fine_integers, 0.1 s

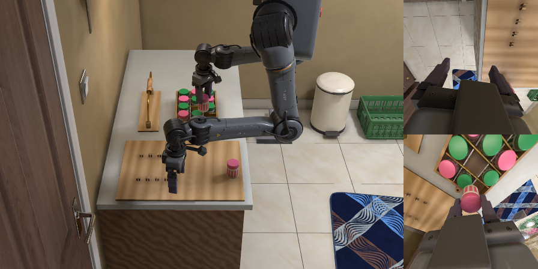R 323 -171 1007, 0 0 -100, -48 -88 0, 45. L 310 344 1010, 0 0 -100, 0 -100 0, 94. Base. Camera -41 1628 2253, 16 -77 -62, -98 -21 1
32315,-17065,100670,-30418,7733,35,4498,31027,34417,101034,31414,0,7,9400,0,0,0

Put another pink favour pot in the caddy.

35154,-20675,100674,-30259,8339,24,4110,31019,34419,101066,31416,0,0,9400,-4,24,0
